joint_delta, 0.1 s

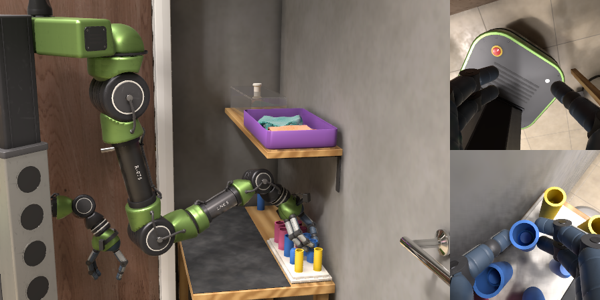R joints 22 5 106 -16 -61 144, 517 -522 818, -4 -65 -76, -100 2 3, 24, tips 0 -22 146, 12 19 146, -12 20 147. L joints -34 -32 117 23 -52 142, 258 60 645, 0 0 -100, 45 -89 0, 56, tips 0 37 145, 12 -36 147, -12 -36 146. Torso joints 528. Base. Camera -873 -1267 1480, 77 59 -24, 61 -80 0

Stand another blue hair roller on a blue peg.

R500500500500500500505t500497500i500503500m500503500 Li500499500m500500500 B500500500
